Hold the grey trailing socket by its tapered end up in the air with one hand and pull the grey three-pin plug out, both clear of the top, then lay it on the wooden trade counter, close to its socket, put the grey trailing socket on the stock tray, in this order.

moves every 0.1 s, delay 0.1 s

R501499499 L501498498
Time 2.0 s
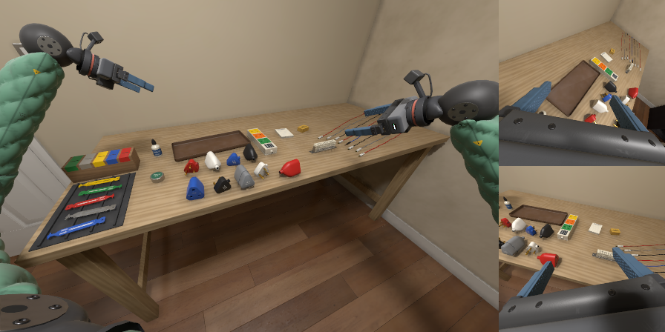C536 R585550376453547575572471563110e670612269 L408532408559557558577484438110e325590304

Le496494496
Le490483489
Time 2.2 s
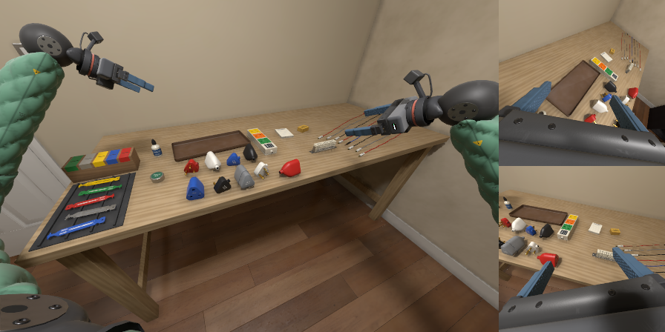C536 R585550377453547575572471563110e670612269 L408532408559557558577484438110e324589303

Le487475485
L500498498e487473484
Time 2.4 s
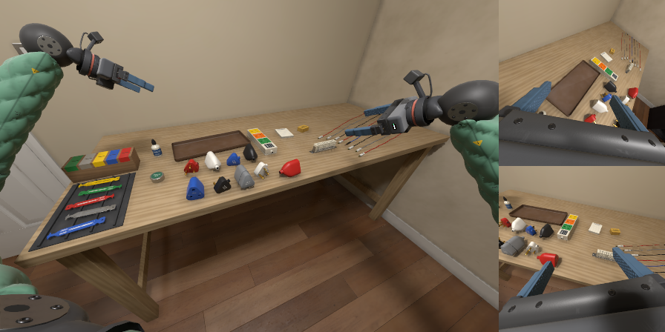C536 R585550377453547575572471563110e670612269 L408532408559557558577484438110e323587301

Le487472483
Le488472483
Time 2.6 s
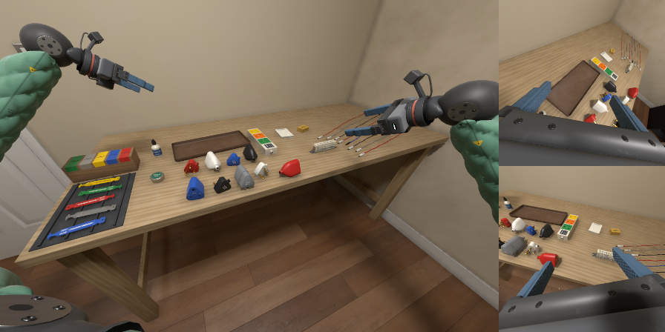C536 R585550377453547575572471563110e670612269 L408532408559557558577484438110e318579296

Le490473485
Le491475486
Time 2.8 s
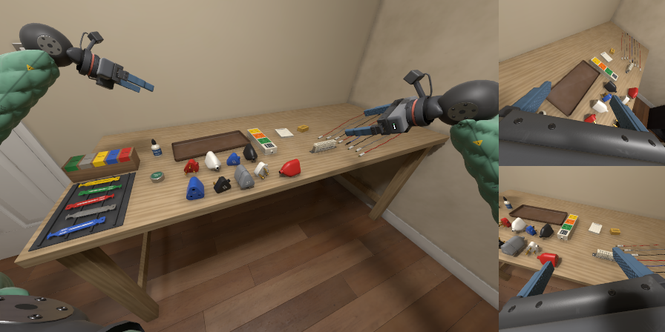C536 R585550377453547575572471563110e670612269 L408532408558557558577484438110e316574293

Le493478489
Le494477490
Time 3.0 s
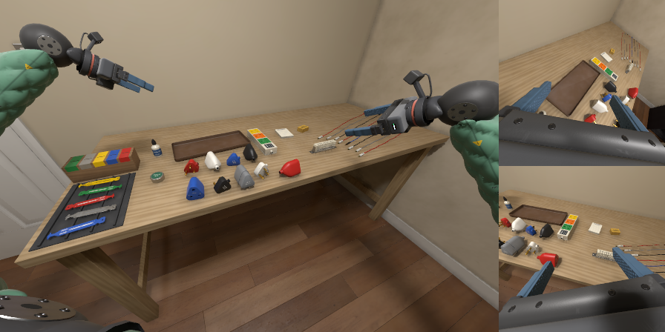C536 R585550377453547575572471563110e670612269 L408532408559557558577484438110e315571291

hold
Le497487495
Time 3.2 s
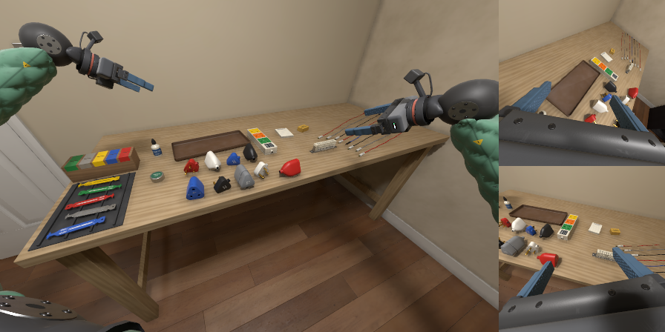C536 R585550377453547575572471563110e670612269 L408532408558557558577484438110e314568289

hold
hold
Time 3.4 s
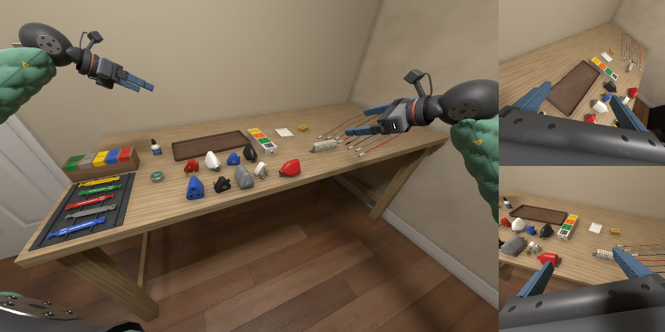C536 R585550377453547575572471563110e670612269 L408532408559557558577484438110e314568289

hold
R495501497498500501500
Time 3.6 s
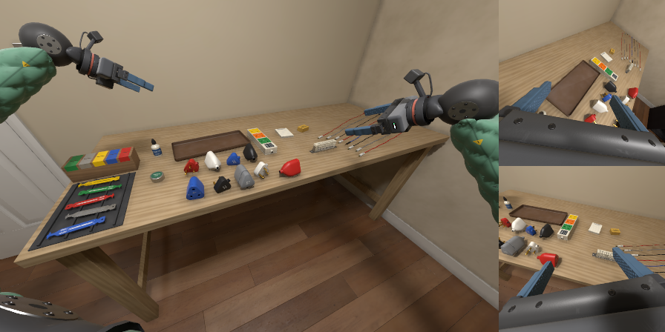C536 R585550377453547575572471563110e670612269 L408532408559557558577484438110e314567289

R486503494495499502496
R473507492491499503500
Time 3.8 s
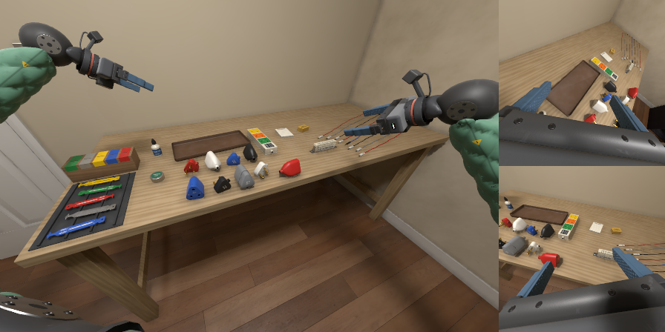C536 R582551376452549573572474564110e669612271 L408532408559557558577484438110e314567289

R463511490487499503493
R456514488484499504500
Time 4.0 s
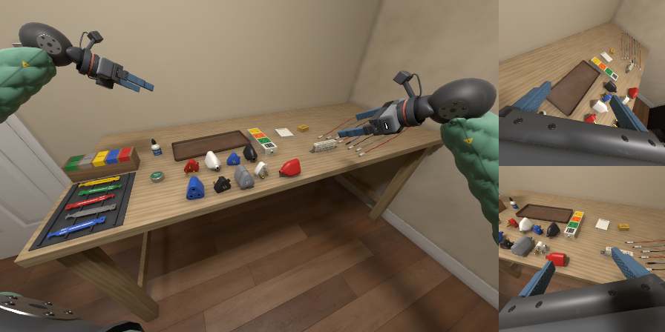C536 R574553374451554568572482567103e667611276 L408532408559557558577484438110e314567289

R452515486483499505496
R451515485483500505500
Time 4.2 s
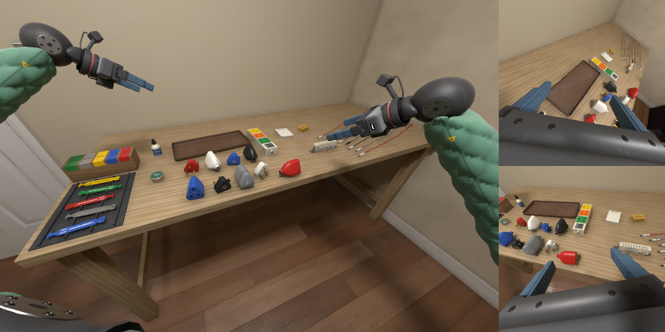C536 R567556372449559562572490568099e665611280 L408532408559557558577484438110e314567289

R451515486483501505497 L501498498
R451514487485503505500
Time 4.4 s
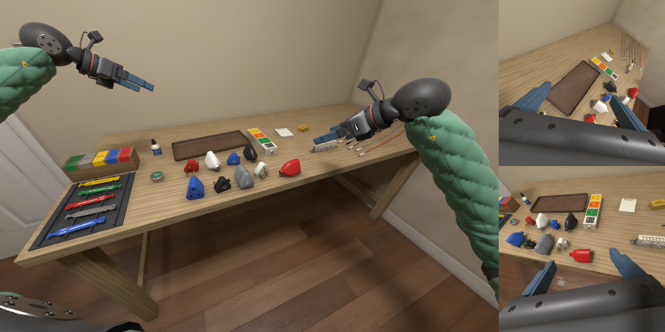C536 R553560369447566553573504568096e658611290 L408532408559557558577484438110e314567289

R451515487486505505496e467509531
R450515487487507506500
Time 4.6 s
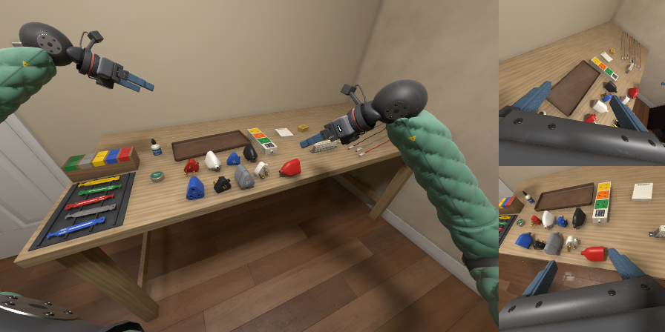C536 R543564366446569548575514565092e652613296 L408532408558557558577484438110e314567289

R451515489489508506496
R452516489490510507500
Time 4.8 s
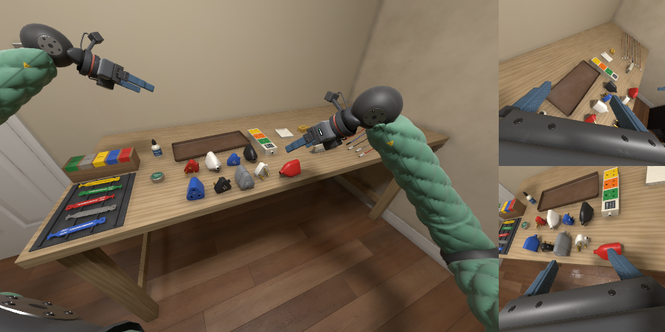C536 R532568364446571545578522559088e645616302 L409533408559557558577484438110e315568289

R454516490491512507495
R457517491493512507500
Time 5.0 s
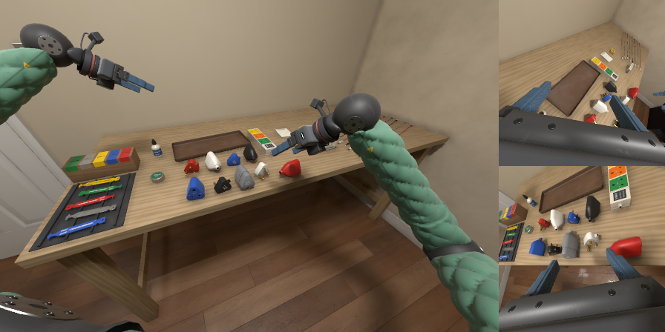C536 R525571363446571545580529552083e641617304 L409533408559557558577484438110e315568289

R460518492495512507495
R465519494496512507500
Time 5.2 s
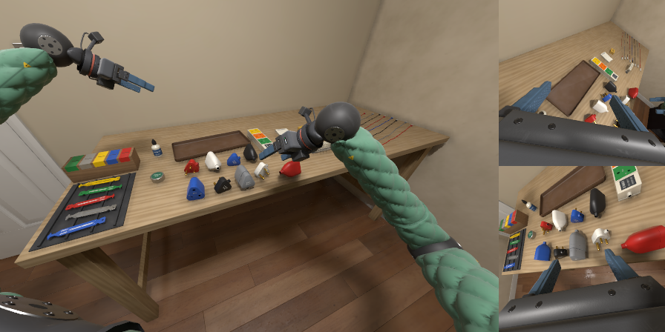C536 R514576361447570547584536541078e631622309 L409533408559557558577484438110e315567289

R471519495497510506500
R479515495499507504500e478520501
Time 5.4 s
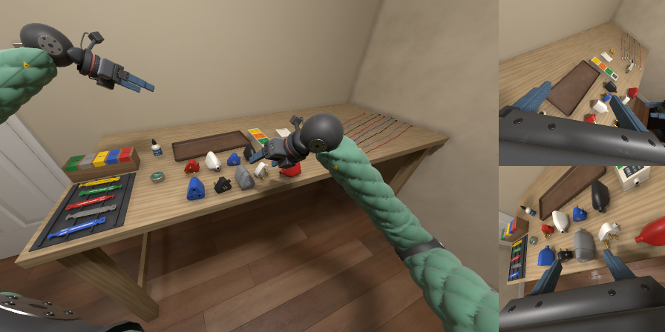C536 R507580360447569549585541533078e626627310 L409533408559557558577484438110e315567289

R487509496499504503500
R494503498
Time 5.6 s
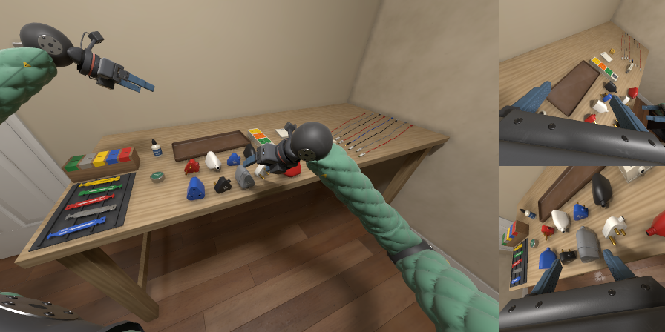C536 R504582359448568551585543531078e624629310 L409532408559557558577484438110e315567289

R499500499500501500497
R501499499500500500497
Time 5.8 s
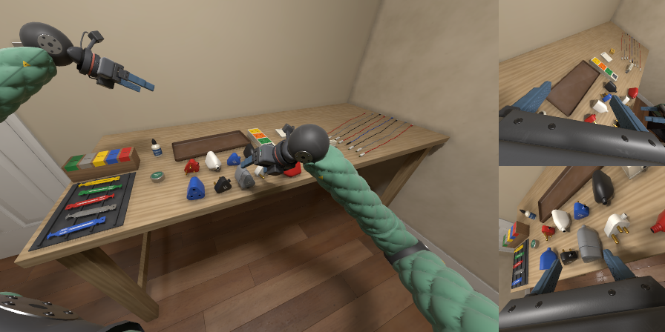C536 R503583359448568551585543530077e622630310 L409532408559557558577484438110e315567289

R501499499500500500500
hold
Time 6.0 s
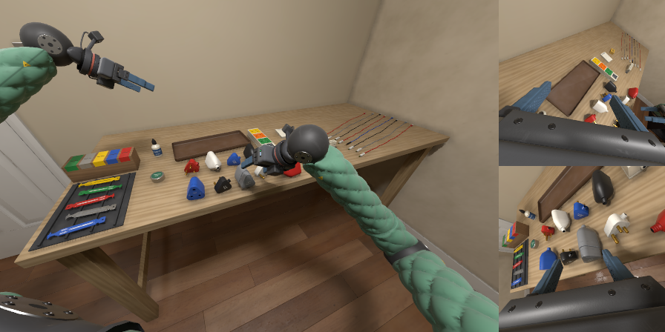C536 R503583359448568551585543530075e622630310 L409532408559557558577484438110e315567289

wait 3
R501498498
R502497498
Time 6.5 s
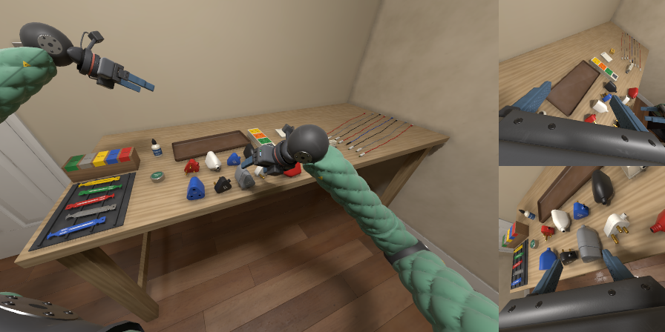C536 R503583359448568551585543530075e622630310 L409532408559557558577484438110e315567289

hold
hold
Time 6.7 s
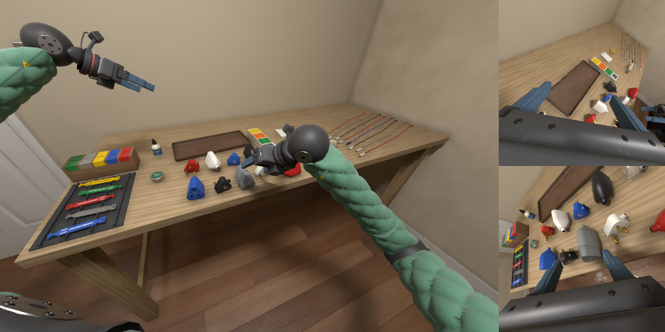C536 R504582359448568551585543530075e622630310 L409532408559557558577484438110e315567289

hold
R500505499500500500497
R499513500500500500490
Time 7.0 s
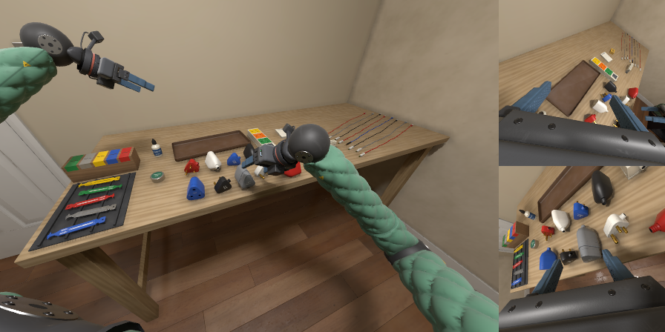C536 R504582359448568551585543530075e622630310 L409532408559557558577484438110e315567289

R498521502
R496525503501500500497
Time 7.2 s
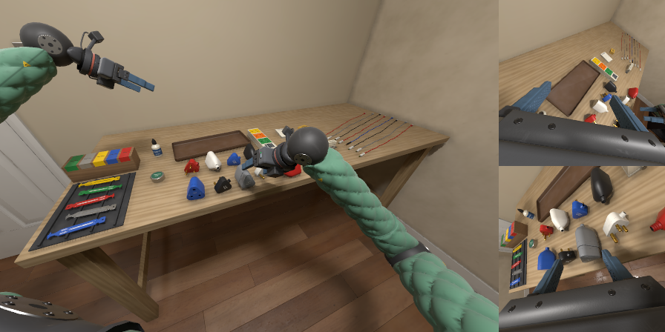C536 R503586360448569551585543529065e622633307 L409532408559557558577484438110e315567289

R495525503
R494521504
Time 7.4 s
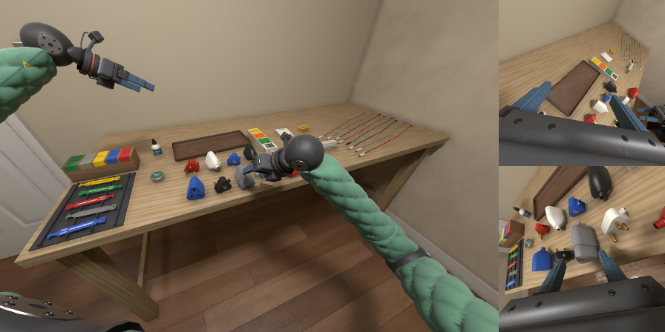C536 R502592361448568551585543530062e623636304 L409532408559557558577484438110e315567289

R494516506
R493514506
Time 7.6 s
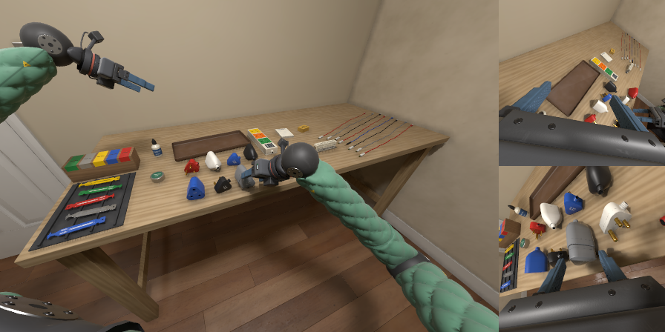C536 R501597362448568551585543530062e622638303 L409532408559557558577484438110e315567289

R495509505
R497505502
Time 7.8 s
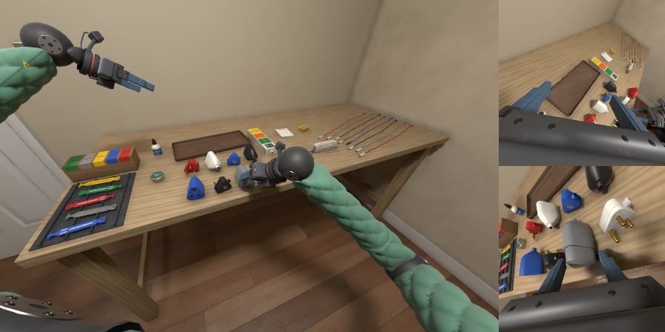C536 R499600363448568551585543530062e621640302 L409532408559557558577484438110e315567289

R499502500
hold
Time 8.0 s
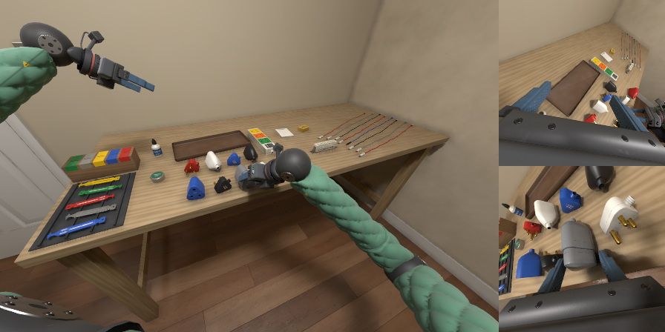C536 R499600364448568551585543530062e621640302 L409532408559557558577484438110e315567289

R500498499
R500498499500500500460
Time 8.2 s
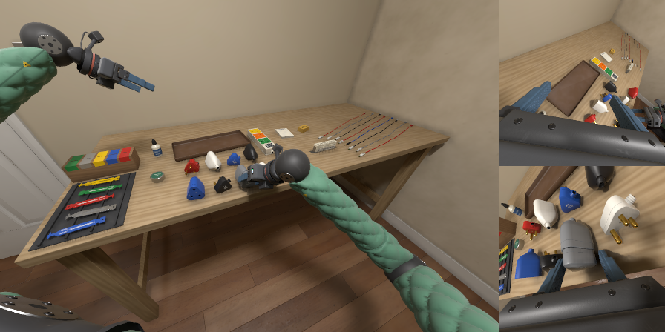C536 R499601364448568551585543530062e621640302 L409532408559557558577484438110e315567289

R500498499500500500460
R501499499500500501460
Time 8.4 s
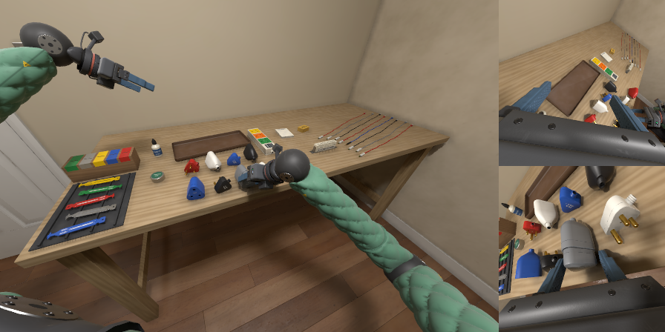C536 R499601364448568551585543530062e621640302 L409532408559557558577484438110e315567289

R501499499500500501460
R501499499500500500490
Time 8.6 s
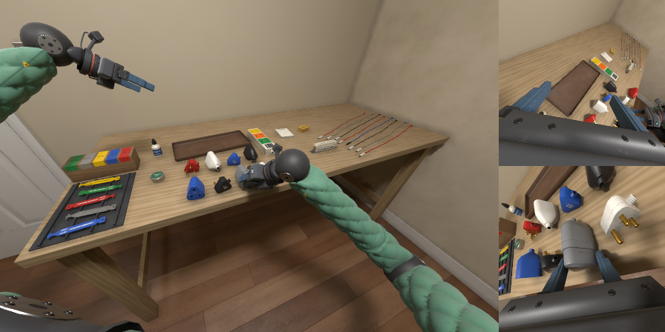C536 R499601364447568551585544530051e621640302 L409532408559557558577484438110e315567289

R501499499500500500490
R501499499500500500490
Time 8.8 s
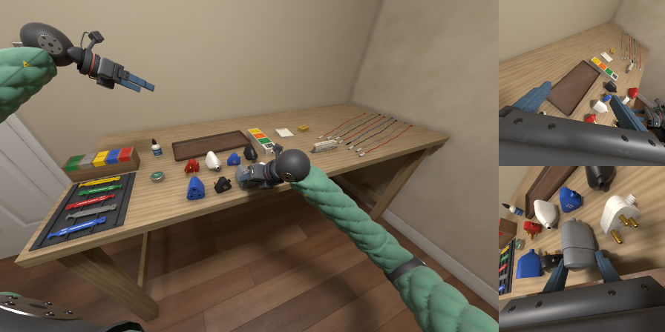C536 R499601364447568551585544530051e621640302 L409532408559557558577484438110e315567289

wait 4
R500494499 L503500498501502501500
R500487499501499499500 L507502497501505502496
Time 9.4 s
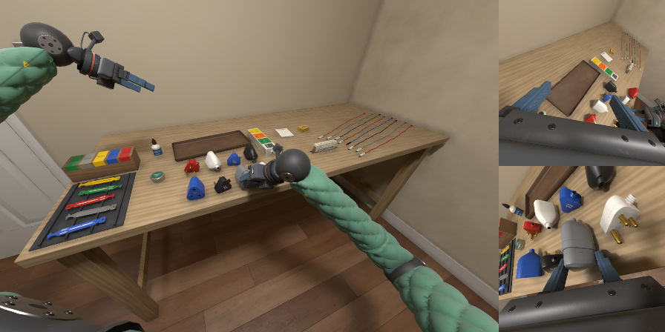C536 R499600364447568551585544530051e621640303 L409533408559557558576485437110e315566289

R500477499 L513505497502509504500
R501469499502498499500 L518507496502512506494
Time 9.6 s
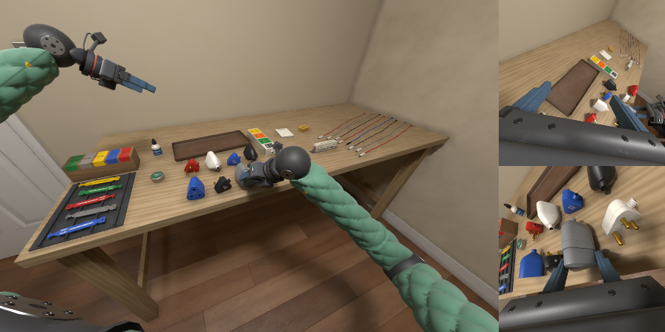C536 R499596364448568551585543531051e620637305 L412534407561558555573487432106e314563288

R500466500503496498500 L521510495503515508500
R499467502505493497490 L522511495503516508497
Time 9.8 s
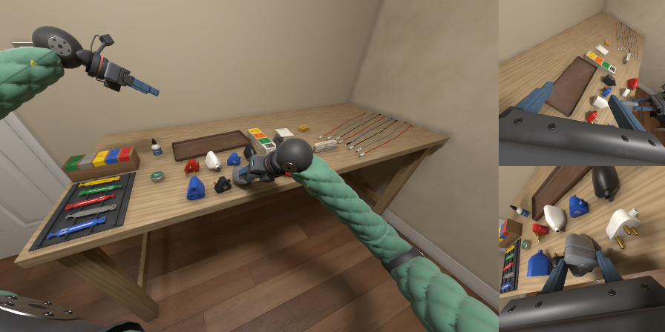C537 R499589364447568551585541534055e620633309 L416536407563560549566493425104e314553287

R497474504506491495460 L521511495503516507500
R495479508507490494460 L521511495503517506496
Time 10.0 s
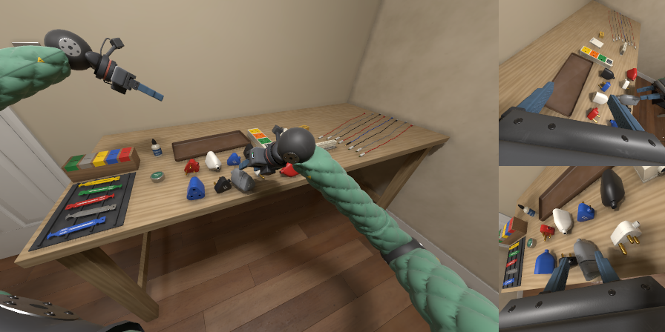C536 R498584365446568550584536541044e620628313 L420539406565563543557498418101e314541285

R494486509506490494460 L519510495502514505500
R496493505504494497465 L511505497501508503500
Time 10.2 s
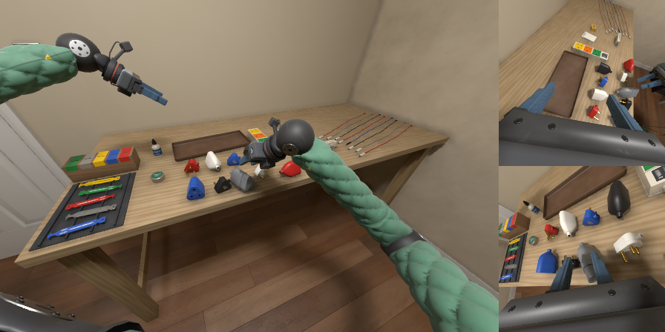C536 R497581367446568550583532547025e620625315 L424541406567564538549501413097e315536285

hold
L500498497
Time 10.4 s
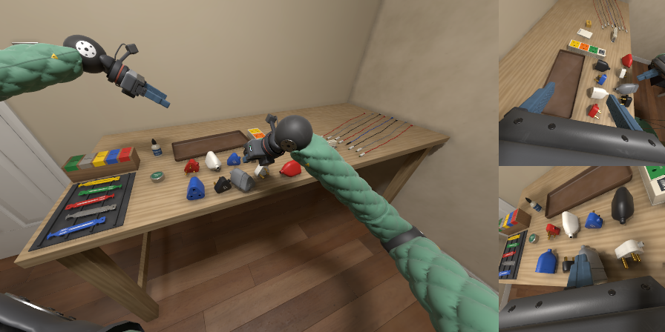C537 R496581368445568549581529550000e620623316 L425542406567565535545502411097e316531286

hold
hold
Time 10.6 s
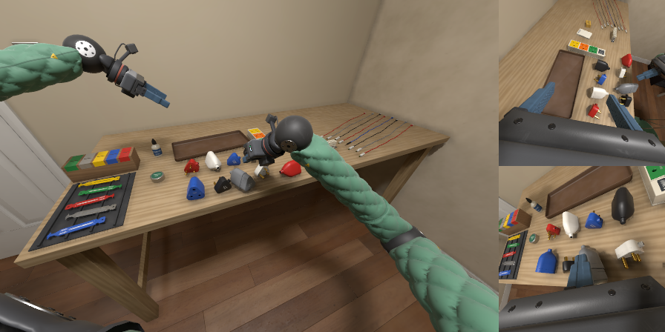C536 R496581368445568549581529550000e620623316 L425542406567565535545502411097e316531286

R502499498500500500540
R505500495499499501540
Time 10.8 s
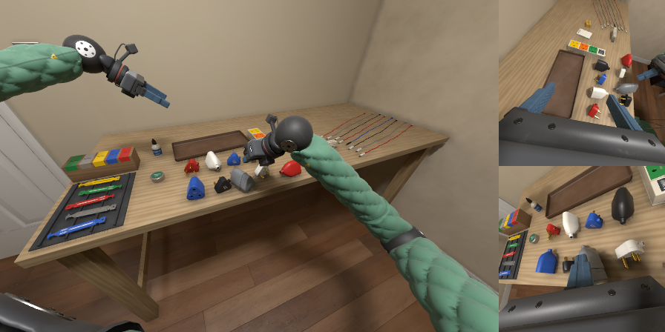C537 R496581367445568549581529550000e620623316 L425542406567565535545502411097e316531286

R510501490497497502540
R516503485496495503540
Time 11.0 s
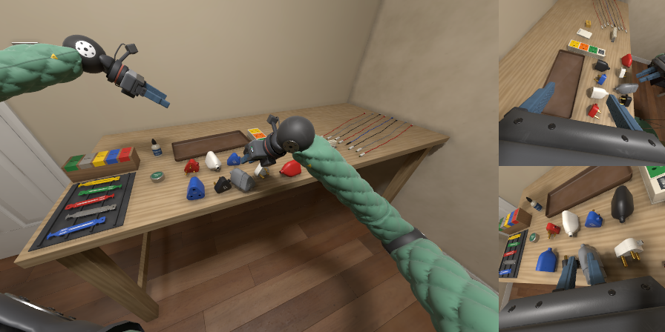C537 R497581366444568548581531551032e621623316 L425542406567565535545502411097e316531286

R518506482495493503530 L501498498
R515511484494493503500
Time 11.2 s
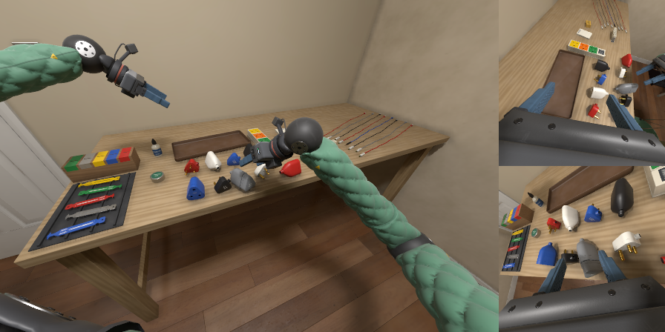C536 R502583362440568542577535554070e626626310 L425542405567565535545502411097e316531286

R509516488494493503494
R503521493495495503500
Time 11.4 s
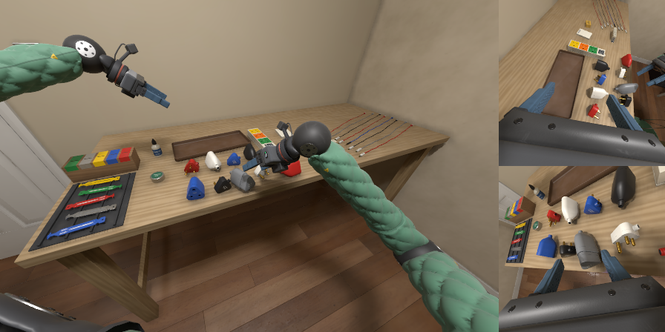C536 R503585360437568537574538555070e627628308 L425542406567565535545502411097e316531286

R499523496496496503491
R495522499497497502500 L500498498
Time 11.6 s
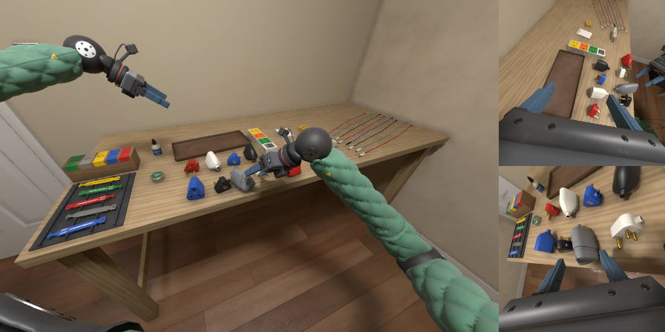C536 R503591359434568532571542557061e629633303 L425542406567565535545502411097e316531286

R493520501
R492516503
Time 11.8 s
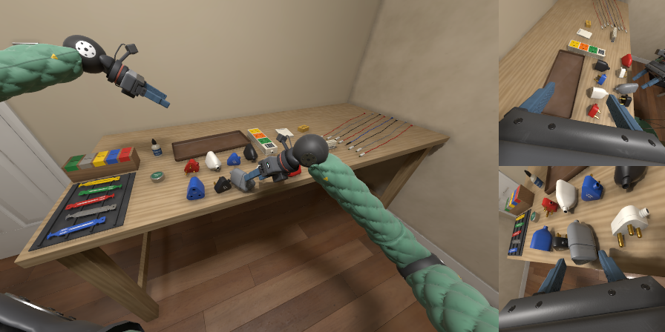C536 R502595359433568530570543557061e628635302 L425542406567565535545502411097e316531286

R491514503
R493509502
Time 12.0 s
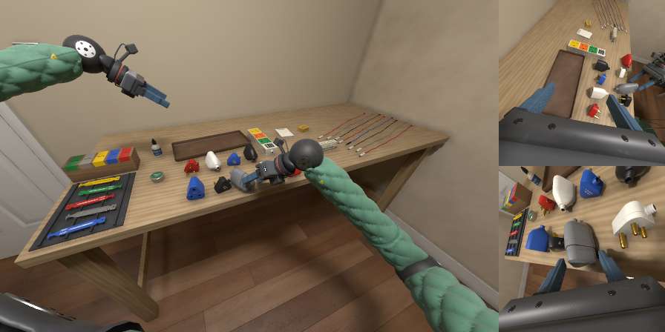C536 R500598360433568530570543557061e627636301 L425542406567565535545502411097e316532286

R496505501
R499501500
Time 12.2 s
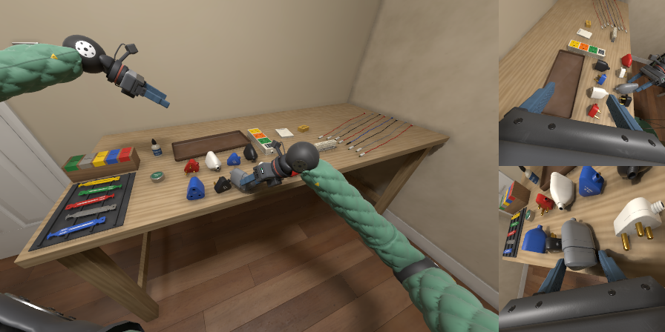C536 R499601361433568530570543557061e626638300 L425542406567565535545502411097e316532286

hold
R500498499
